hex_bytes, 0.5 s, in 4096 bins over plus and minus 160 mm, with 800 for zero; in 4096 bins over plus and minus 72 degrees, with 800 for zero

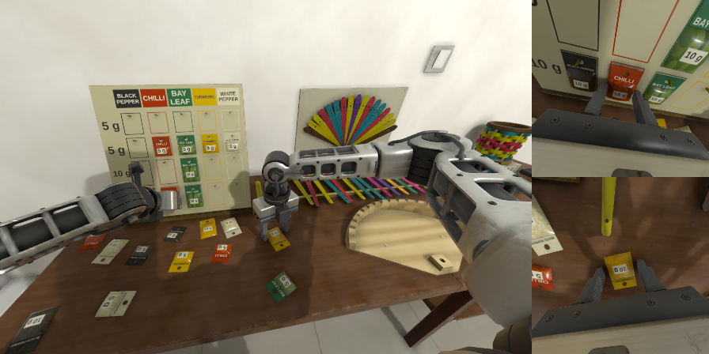R 26 401 349, 1 100 0, 89 0 46, 58. L -291 348 412, -12 64 76, 99 1 16, 45. Base. Camera 420, 0 53 85, 100 0 0

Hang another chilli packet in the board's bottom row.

8017FF83880080080079D8048038407FF80B7FE9F0800800800
